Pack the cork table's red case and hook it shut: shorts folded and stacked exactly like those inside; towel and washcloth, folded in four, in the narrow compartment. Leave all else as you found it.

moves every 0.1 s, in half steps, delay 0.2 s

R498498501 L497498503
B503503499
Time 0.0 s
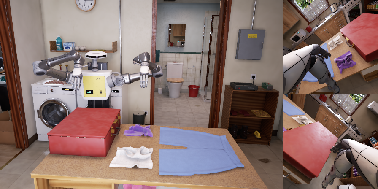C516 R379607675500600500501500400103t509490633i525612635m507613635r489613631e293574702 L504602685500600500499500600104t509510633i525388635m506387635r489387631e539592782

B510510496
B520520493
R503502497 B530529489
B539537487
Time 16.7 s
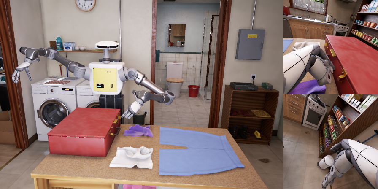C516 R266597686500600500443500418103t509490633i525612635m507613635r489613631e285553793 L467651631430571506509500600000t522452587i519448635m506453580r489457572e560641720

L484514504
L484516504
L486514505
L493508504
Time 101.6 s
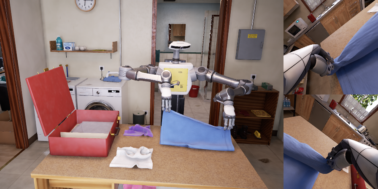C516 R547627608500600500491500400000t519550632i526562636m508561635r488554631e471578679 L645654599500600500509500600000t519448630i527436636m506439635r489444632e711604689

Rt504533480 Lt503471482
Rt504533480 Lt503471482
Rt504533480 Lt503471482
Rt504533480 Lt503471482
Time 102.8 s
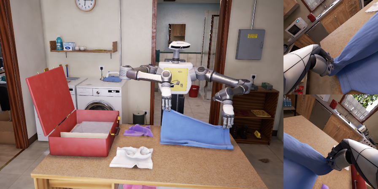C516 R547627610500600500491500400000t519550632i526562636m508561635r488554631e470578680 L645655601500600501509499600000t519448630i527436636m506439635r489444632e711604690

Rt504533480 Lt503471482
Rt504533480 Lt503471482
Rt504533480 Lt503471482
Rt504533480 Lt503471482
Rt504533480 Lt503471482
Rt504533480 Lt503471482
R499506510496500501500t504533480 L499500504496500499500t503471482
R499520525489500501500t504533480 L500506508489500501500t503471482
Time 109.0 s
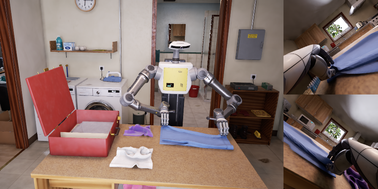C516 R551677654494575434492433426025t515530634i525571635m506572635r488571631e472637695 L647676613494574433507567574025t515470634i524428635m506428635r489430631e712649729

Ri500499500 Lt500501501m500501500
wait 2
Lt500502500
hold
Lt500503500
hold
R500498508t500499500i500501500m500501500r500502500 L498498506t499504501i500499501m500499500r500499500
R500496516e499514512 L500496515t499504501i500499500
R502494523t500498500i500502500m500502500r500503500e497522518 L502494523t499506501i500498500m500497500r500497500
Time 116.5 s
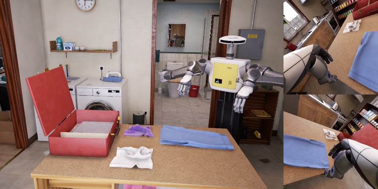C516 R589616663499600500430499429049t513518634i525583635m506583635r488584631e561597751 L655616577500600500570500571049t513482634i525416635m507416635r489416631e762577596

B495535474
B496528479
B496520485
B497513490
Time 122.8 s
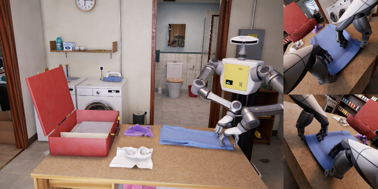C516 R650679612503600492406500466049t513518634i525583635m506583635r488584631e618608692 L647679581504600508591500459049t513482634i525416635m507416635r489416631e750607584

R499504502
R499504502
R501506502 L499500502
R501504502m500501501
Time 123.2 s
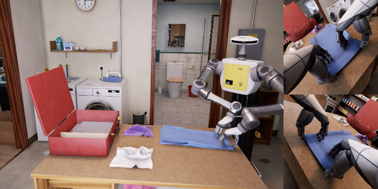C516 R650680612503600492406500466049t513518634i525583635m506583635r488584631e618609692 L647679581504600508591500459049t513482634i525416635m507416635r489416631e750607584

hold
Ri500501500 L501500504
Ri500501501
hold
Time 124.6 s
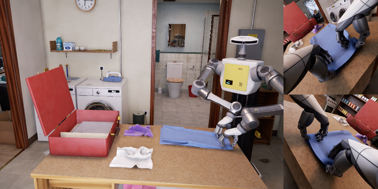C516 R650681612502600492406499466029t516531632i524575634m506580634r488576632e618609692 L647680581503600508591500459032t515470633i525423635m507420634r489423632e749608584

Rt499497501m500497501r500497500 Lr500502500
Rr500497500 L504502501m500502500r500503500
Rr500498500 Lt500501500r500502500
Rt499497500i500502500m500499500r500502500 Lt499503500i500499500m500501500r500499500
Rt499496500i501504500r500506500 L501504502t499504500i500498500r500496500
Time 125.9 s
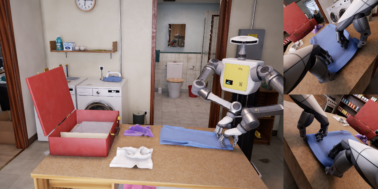C516 R650681612502600492406499466034t515528633i525577635m507579635r488576632e619609692 L647680581503600508591501459033t515472633i525424635m507421635r489424631e749608584

Rt501518493i499487496r500496500 Lt501482493r500504500
Rt499510497i499490498m499492499r500495500 Lt500488496i499510497m500509499r500506500
R503502503t499505499i499491498r500495500 Lt499493498i499509498r500506500
Rt498501501i499493499r500494499 L502502501t498497500i499507499m500505500r500506500
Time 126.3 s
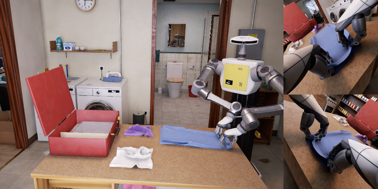C516 R650681611502600492406499466001t519551627i524566633m506569633r488572632e619609692 L647680581503600508591500459002t519451627i524435633m506429633r489428631e749608584

Rt498497502i500495500m500498501r500494499 L504504501t498501502i500505499m500504500r500506500
R503504503t498494503i500497500 L504504501t498504503i500503500m500503500r500506499
Rt498494503i500498500r500496500 Lt498505502i500501500r500506499
Rt498495502i500499500m500500501 Lt498504501m500502500r500505499
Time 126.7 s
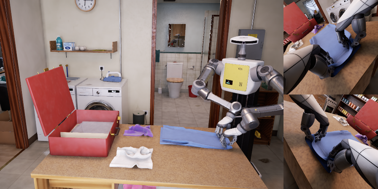C516 R650681611502600491406499466003t518546630i524565634m506567634r488567632e619609692 L646680582503600508591501459004t518454631i524437634m506431634r489431632e749608584

Rt498493502i501501501r500500499 Lt498506502i500498501m500501501r500502499
Rt498492502i501502501m500500501 Lt499508503i501497502r500502499
Rt499498501m500502501r500498500 Lt499503501i500497501m500499501r500503499
R503504503t500505499i500499499m501500500r500497500 Lt500494498i500502499m500502499
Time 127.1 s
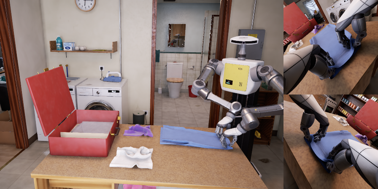C516 R650681611502600491406499466012t517538633i524565635m506568634r488567631e619609692 L646680582503600508591501459012t517462633i524436635m506431635r489431632e749608584

Rt501510497i500497499m500499500 Lt501487496i499505498m500504499r499504498
Rt501516494i499492497m500496499 Lt502482494i499509497m500506499r500506498
Rt502523490i498487495m499493498 Lt502476489i498514495m500509498r500506498
Rt503527486i498483493m500491497r500498500 Lt503471484i498518492m500510496r500507498
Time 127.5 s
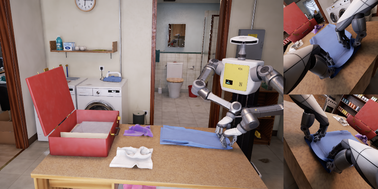C516 R650681612502600492406499466006t518544632i525564634m507567634r488566632e619609692 L646680582503600508591501459004t518455631i524438634m506432634r489432632e749608584

Rt503527484i498481492m500491496r500498500 Lt503470484i497519492m500511496
Rt503527484m500491497r500498500 Lt503471484i497520491r500504499
Rt503527484i496480492r500497500 Lt503471483i497521491m499511496r500504499
Rt503527484m499490496 Lt503470483i497523490m499511496
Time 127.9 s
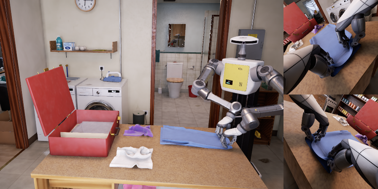C516 R650681611502600492406499466000t519550630i526563634m507565633r488565632e619609692 L647680582503600508591501459000t518452631i524437635m507434634r489437630e749608584

Rt503528484 Lt503470483r500503499
Rt503528484i497479491m499490496r500497499 Lt503470483r500503499
Rt503528484i498478491 Lt503470482m499512495
Rt503528483 Lt503470482r500503499
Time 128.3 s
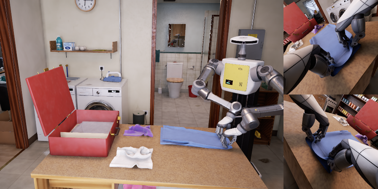C516 R650681611502600491406499466000t519551630i523564634m506564634r488563632e619609692 L647680582503600508591501459000t519451631i528438635m507434634r489439630e749608584

Rt503528484m500490496 Lt503470482
Rt503528484m500489496r500497500 Lt503470482
Rt503528484 Lt503470482r500503499
Rt503528484m499488496 Lt503470482
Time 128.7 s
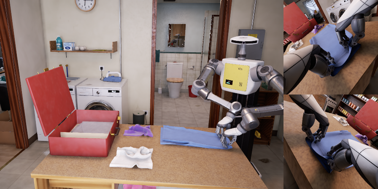C516 R650681611502600491406499466000t519552630i531560634m506564634r488562632e619609692 L647680582503600508591501459000t519451631i529438635m506434634r489439630e749608584

Rt503528483r500497499 Lt503470482
Rt502524486i491483493m500490496r500498499 L504502499t503474486i493519492m500511496r500501499
R503500503t499507496i493492496m500497498r500503500 L504498499t500490495i495509496m500504498r500496500
R505498505t498491502i495499499m500499500r500504500 L504498499t498507502i497500500m500501500r500495501
R505498505t496480504i498506500m500505501r500508499 L504496499t497518504i499493501m500496501r500491502
Rt496475504i498511501m501509501r501511499 L504496499t496523503i499488500m500492500r500489501
Rt496476502i498516501m501514501r501512500 Lt496522501i499483500m499488500r500488500
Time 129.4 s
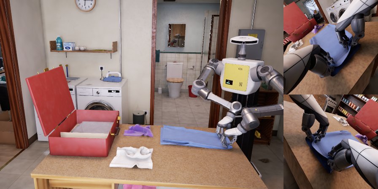C516 R650680611503600492406500466001t518547631i526563635m506565635r488564632e619609692 L647680581503600508591500459004t518455632i525437635m507433635r489435630e750608584

R499490504t499496501i498505501m501504501r500500501 L499490502t500502500i499496500m499499500r500501500
R497478503t500502500i499503500m500504501r500499500 L496478501t500497500i500498500m500500501r500501500
R495466503t500502500i500503500m500505500r500502500 L496468501t500501500i500497500m500496501r500497500
R497462503501500498500t499495500i501505500m500506500r500508500 L495464503t499507500i501494500m500492500r500491500
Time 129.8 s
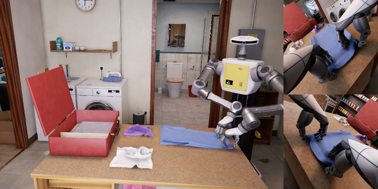C516 R651680612503600492406500466035t514524634i524576636m507575635r489575632e618609692 L648679581504600508591500459036t514476634i524423635m506424635r489425631e750607584

R491470502t499491500i501507500m500507500r500510500 L493470504t498510500i500492500m500491500r500489500
R481484501t498490500i501508500m500508500r500510500 L481484507t498510500i500492500m500491500r500489500
R471494498t499491500i500507500m500507500r500508500 L475496510i500494500
R470498496e491490502 L470500510
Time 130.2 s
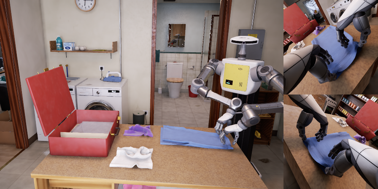C516 R649673612504600492406501466044t514521634i525582636m507582636r489582632e615606693 L646673581504600508591500459047t513480634i525417635m506417636r489417631e749604583

R476500497 L477498508
R489498501
hold
L501498502
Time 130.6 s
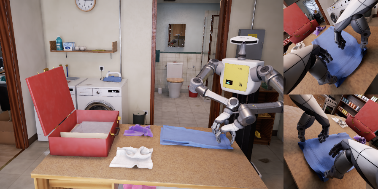C516 R644673611504600492406501466057t513514634i525587636m507587636r489588632e613604694 L641673582504600508591500459057t513486634i525412635m506412636r489412631e745605583

hold
R499504502 L499502504
R498512499 L498510506
R499516498499500502500 L498516506
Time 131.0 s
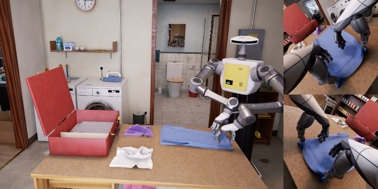C516 R644673611504600492406501466057t513514634i525587636m507587636r489588632e613604694 L641673582504600508591500459057t513486634i525412635m506412636r489412631e745606584

R499518498 L498516506
R498518499 L498516506
R498518499 L500516506
R498514499 L501512504
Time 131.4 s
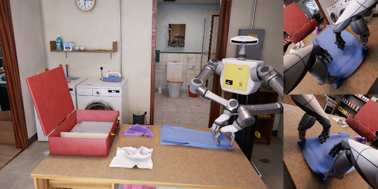C516 R643677610503600492406500466057t512514634i525587636m507587636r489588632e615607693 L640676583504600508591500459057t513486634i525412635m506412636r489412631e744608584

hold
Rt500501499
L499498504
hold
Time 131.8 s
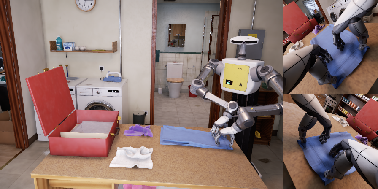C516 R643679609503600492406500466057t513514634i525587636m507587636r489588632e616608693 L640679583504600508591500459057t513486634i525412635m506412636r489412631e744609585

R499500502 L501500504
R499504502 L501502502
R501506502 L501502502
R501506502
R501506502 L501502504
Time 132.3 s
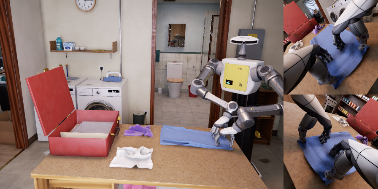C516 R643680609503600492406500466057t513514634i525587636m507587636r489588632e616608694 L640679583504600508591500459057t513486634i525412635m506412636r489412631e744609585

R501506502
R501506502t500500501m499501500
L499502502
L499502502498500499500
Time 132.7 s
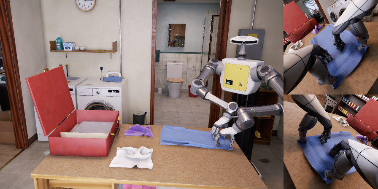C516 R643681609503600492406500466057t513514634i525587636m507587635r489588632e616609693 L640680583504600508591500459057t513486634i525412635m506412636r489412631e744609585

L499502502
L501502502
hold
L501502502
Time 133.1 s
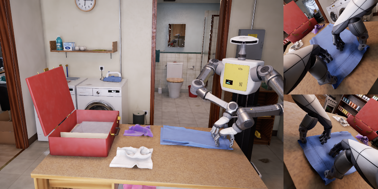C516 R643680609503600492406500466056t513515634i525587636m506588635r489588632e616609694 L640680583504600507591500459057t513486634i525412635m506412635r489412631e743610585

Lm501500500
hold
Rt500499500
hold
Rm500501501
Rt500501500i500499500m500500501r500497500 L501502502t500499500i500501500r500503500
Rt500508499i500496499m500498500r500494500 L501504502t500491499i500505500m500502500r500506500
Rt501515498i500492499m500496499 Lt501484498i500508499m500504499
Rt501518497i500491499m500495499r500496500 Lt501481497i499510499m499506499r500504500
Rt501520497i499490499m500492499r500497500 L501504502t501482497i499511499m499508500r500505500
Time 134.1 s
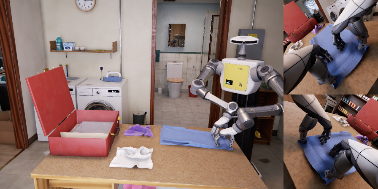C516 R643681609503600492406500466049t513519634i525583635m506587635r489583632e616609693 L640680583503600507591500459048t514479633i525417635m507413635r489416631e744610585

Rt500512499m500493500r500496500 Lt500492499i500506500m500507500r500506500
Rt499503500i500497500m500494500r500494500 L501504502t499499500m500507500r500506500
R501504502t499498501m500494501r500493500 Lt498503501m500507500r500506500
Rt499497501 Lt499504501
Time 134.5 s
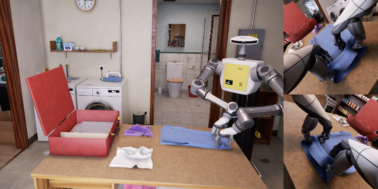C516 R643681609503600492406500466028t516534632i524574634m507582635r489578632e616609693 L640681583503600507591500459028t516466632i524426635m507418635r489422631e743610585

R503506503t499496501r500497500 Lt499504501i500499500r500504500
Rt499496501i500500501r500498500 L504506499t499504501
Rt499496501i500501501r500498500 Li500498501m500504500
Rt499495501r500499500 Lt499503501r499500500
Rt499493501i501504500m500498500r500504500 Lt499505500i500496500m500502500r499496500
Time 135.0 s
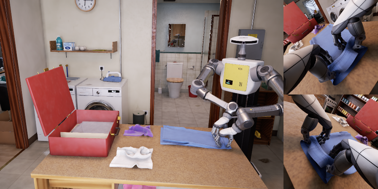C516 R643681609502600492406499466029t516531633i524574635m507580635r489572632e617609693 L640680583503600507591500459033t515472633i524425635m507419635r489427632e743610585

Rt498490501i501506500m500501500r500508500 Lt499507500i500494500m499500500r500492500
Rt498490501i500506500r500509500 L504504501t499507500r500492500
Rt498489501i500505500 L504504501t499505501i501495501
Rt498490501 Lt499504501r500497500
Rt498490501 Lr500499500
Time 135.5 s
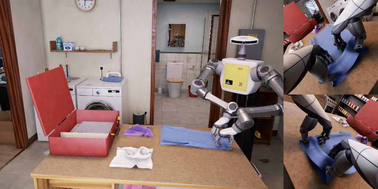C516 R643681609502600492406499466038t515527633i525580635m507582635r489581632e617609693 L640680583503600507591500459044t514479634i524420635m506417635r489419632e744610585

Rt498490501m499500500 L502506501i500498500
Rt499497501i500498500m500498500r500498500 Lt500497500i500501500m500503501r500502500
Rt500504500m500499500r500495500 Lt501492499i500504499m500501500r500505500
Rt501511498i500494499m500497499 Lt501485498i499508499m500503500r500505500
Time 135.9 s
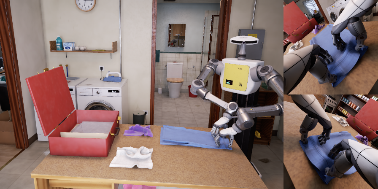C516 R643681609503600492406500466042t514523634i525582635m506582635r489581632e617609693 L640680583503600507591500459046t513481634i525419636m506418635r489419631e743610585

Rt501517497i499491499m500494499 Lt502481496i499511498m500506499r500504500
Rt502524494i499488498m500491499r500498500 L504504501t502478494i499513498m500508499r500503500
Rt501520494i499490498m500491499r500497500 Lt500486496m500509499r500504500
Rt500513496i499491498m499491499r500495500 Lt499493498m499509499r500505500
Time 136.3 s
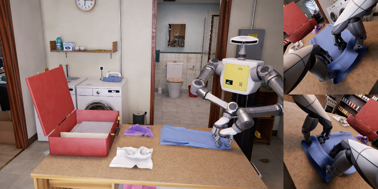C516 R643681609503600492406500466021t517538631i524572634m507579634r489577632e617609693 L640681583503600507591500459020t517461631i524430634m507419635r489424632e743610585

Rt498501500i500496499r500495500 L504504499t498501501r500506500
Rt498499501i500497500m500495500r500495500 Lt498501501i500503500
R503506505t498496502i500498500r500496500 L504504499t498502501i500502500m500504500r500504499
Rt498494503i500500501m500498501 L504506499t498503501i500501500r500504499
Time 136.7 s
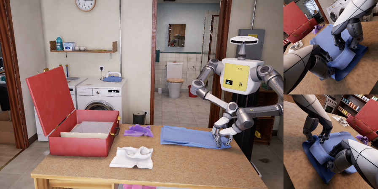C516 R643681609502600492406499466008t518546629i524569634m506572634r489572632e617609693 L640681584503600508591500459013t517458631i524433634m506425634r489428632e743610585

Rt498493503r500497499 Lt498505502i500500501r500504499
R505508504t498494502i500501501r500497499 Lt498505502i500499501m500503501
Rt498494502r500497500 Lt499505501r500503500
Lt499501500m500504500
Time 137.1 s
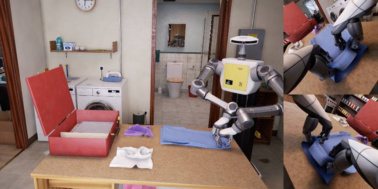C516 R643681609502600492406499466013t517541632i524569635m506572635r489569631e617609693 L640681583503600507591500459019t516464633i524432635m507425635r489431631e743610585

R503508503t498493502r500501500 L504506499t499501500
Ri501502501m500501501 Lt500495499i500503499m500505499r500502500
R503506503t499499501i500499500m500499500r500499500 Lt501488497i499507498m499507499
Rt500504499i500496499m500498500 Lt501482494i499510497m499509498
Rt500506498i499494498m500497499 L506504500t501486495
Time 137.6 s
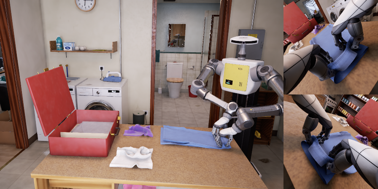C516 R643681609502600492406499466014t517540632i525570635m506572635r489568631e617609693 L640681583503600507591500459015t517462632i524434634m507426635r489433632e743610585

Rt501512496i499491498m500495499r500498500 Lt501484493i499511496m500509497r500502500
Rt501516494i499489497m500494499 L504504499t501485494m500508498
R503506505t502524488i498484494m500491497 L504506499t502476488i498517493m500511497r500502499
Rt502524487i498482493m499490497r500498500 Lt502475487i498518493m499511497r500503499
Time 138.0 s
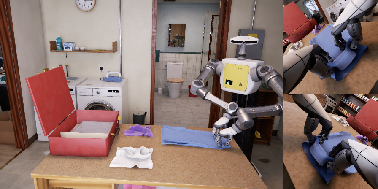C516 R643681609502600492406499466006t518545631i524566634m507570634r489567632e617609693 L640681583503600508591500459006t518455631i524436634m507430634r489433632e744610585

Rt503526486i498480492m499490497 Lt503472485i497520492m499512496
Rt503526485i497479491m499490496 L504504499t503472485i497521491r500503500
R505508505t503526485i497478491m500490496r499498500 Lt503471484i497522491m499512496r500503500
Rt503526485i497477491m500489496 L504506499t503471484m500512496r500503500
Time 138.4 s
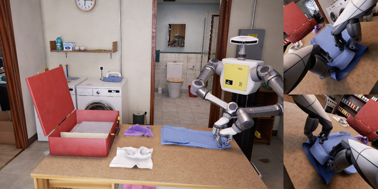C516 R643681609502600491406499466001t519550630i525567635m506568634r489565632e617609693 L640681584503600508591500459004t518454631i524436634m506432634r489435632e743610585

Rt503526485 Lt503471484m500513496r500503499
Rt503526485m499489496r500498500 Lt503471484i500523490r500503499
Rt503526485 Lt503470484i500524490
Rt503526485i494477490m499488496 Lt503470483m499512495r500503500
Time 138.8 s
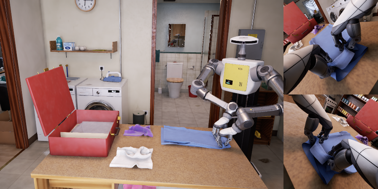C516 R643681609502600491406499466000t519551629i527566635m507567634r488564632e617609693 L640681584503600507591500459003t518453631i525436635m507433634r489436632e743610585

Rt503526485i494476490 Lt504469483i491521491m498513495r500504500
Rt503526485 Lt504468483m498514495r500505499
Rt503526485r500499500 L505506497t504468482i488519492m499514495
Rt503526485 Lt504467482r500508497
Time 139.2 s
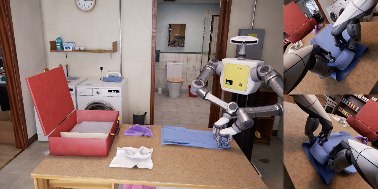C516 R643681609502600491406499466000t519552629i523568635m506566634r489563632e617609693 L640680584503600508591500459001t518454631i533440634m507433635r489437632e743610585

Rt503526485i498474490 Lt504468482i491523490
Rt503526484 Lt504469483i499527488m499513495r500507497
Rt503526484m500488495r500499499 Lt504469483
Rt503526484i499473489 Lt504469482
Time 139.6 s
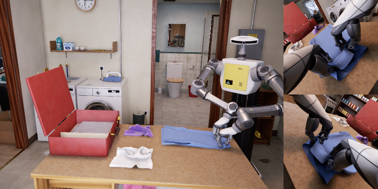C516 R643681609502600491406499465000t519552630i522568636m506566634r489562632e617609693 L640680584503600508591500459001t518452631i525435636m507434635r489441631e743610585

Rt503526484r500499500 Lt504469482i497528487m499514494
Rt503526485 Lt504469482
Rt503526485 Lt504469482
Rt503526485 Lt504469482
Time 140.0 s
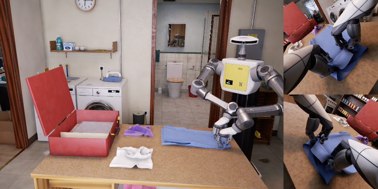C516 R643681609502600491406499465000t519552630i519568636m506565634r489561631e617609693 L640680584503600508591500459001t518452631i523435636m506435635r489442631e743610585

Rt503526485 Lt504469482
Rt503526484 Lt504469482
Rt503526484 Lt504469482
Rt503526484 Lt504469482
Rt503526484 Lt504469482
Rt503526485 Lt504469482
Rt503526485 Lt504469482
Rt503526484 Lt504469482
Rt503526484 Lt504469482
Rt503526484 Lt504469482
Rt503526484 Lt504469482
Rt503526485 Lt504469482
Rt503526485 Lt504469482
Rt503526484 Lt504469482
Rt503526484 Lt504469482
Rt503526484 Lt504469482
Rt503526484 Lt504469482
Rt503526484 Lt504469482
Rt503526484 Lt504469482
Rt503526484 Lt504469482
Rt503526485 Lt504469482
Rt503526485 Lt504469482
Rt503526484 Lt504469482
Rt503526485 Lt504469482
R498508506t501520489i503475491m500491497 L501506496t502475487i499524490m500511496r500503499
R496508507t499502499i504485496m500496499r500503500 L498506493t500492497i501513495m500506498r500498500
R493506509t497484504i504497499m500503501r500508500 L496504493t498510502i502501499m500499500r500492500
R492506508t497485505i503497500m500499501r500504500 L493504494t498510503i501502499m500501500r500495500
R492506508t497482504i502502500m500503501r500505500 L493504494t498513502i501498499m499498500r500494500
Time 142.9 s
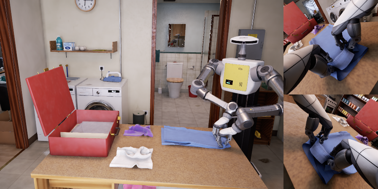C516 R642681609502600491406499466001t518547631i523566636m507565634r489564631e616609694 L639680584503600508591500459004t518455632i524435636m507435635r489438631e742610585

R492504508t497486503i502501500m500502501r500502500 L493502494t498509502i501498500m499499501r500498500
R492506508t497483502i501505500m499507501r500504500 L493500496t498510501i501494500m499494501r500495500
R490506508t498487502i500502500m499504501r500499500 L490500497t499506500m499495501r500498501
R490506506t498486501i500505500m499506501r500502500 L490502497t499507500i500492501m499492501r500495501
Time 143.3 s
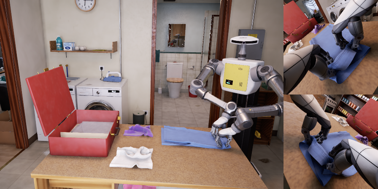C516 R641681610503600491406500466014t516536634i526567636m507566635r489568631e615609695 L638680583504600508591500459016t516467635i525434635m507435635r489434631e741610585

R492506506t497484500i500507499m500509501r500505500 L490502497t499509499i499490500m499488501r500493500
R494508507t497481499i499509499m500514500r500509500 Lt498511499i499486500m499484501r500489500
R498506506t497480499i499509500m500516500r500511500 L496500501t498513499i499484500m500482501r500487500
R500498506t497479499i500509501m500518500r500511500 L499494502t498514498i499483499m500480500r500489500
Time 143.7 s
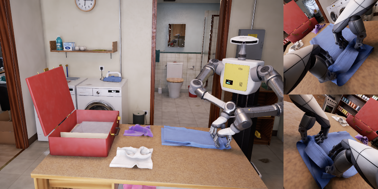C516 R639681610503600492406500466035t514523634i525576635m506575635r489574631e614609696 L636681582504600508591500459039t514479634i525422635m506425634r489425631e739611586

R503488505t497480499i500508501m500518500r500510500 L501486502500498500500t498511499i499486499m500482500r500491500
R503480505500500500500t498487498 L502478501t500500501i500496500m500487500r500496500
R505474505t500503500i500495499m501500500r500501500 L502474501t500490501i501506501m501500500r500501500
R505472505t502527500i499485498m500488500r500495500 L503472503t502473498i500518500m501512500r500502500
